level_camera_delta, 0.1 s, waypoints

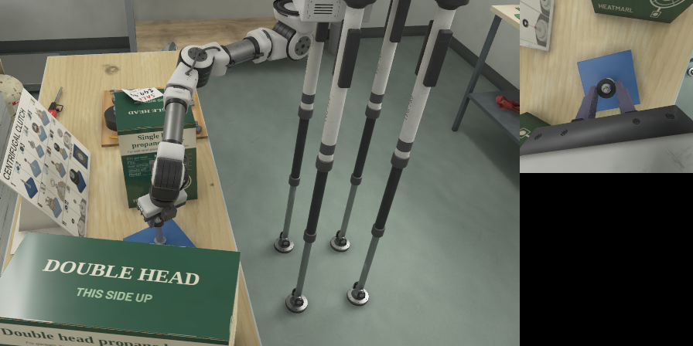R -207 908 883, -21 94 28, 79 -1 61, 32. Base. Camera 1035, 4 64 77, 100 -6 0

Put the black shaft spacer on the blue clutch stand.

R500510500500501500490 B500500500
